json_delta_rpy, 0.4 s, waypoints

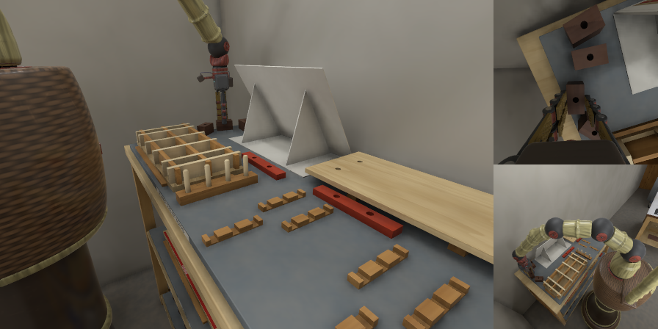R 751 190 69, 0 0 -100, -51 -86 0, 36. Base. Camera 40 -690 321, 64 67 -38, 71 -70 -3

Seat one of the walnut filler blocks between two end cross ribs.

{"arm": {"position": {"x": -5.7, "y": 0.6, "z": 42.5}, "rotation": {"roll": 0.0, "pitch": 0.1, "yaw": 0.0}, "grip": 0.00}, "base": {"forward": 0.2, "left": 0.7, "turn_left": 0.1}}
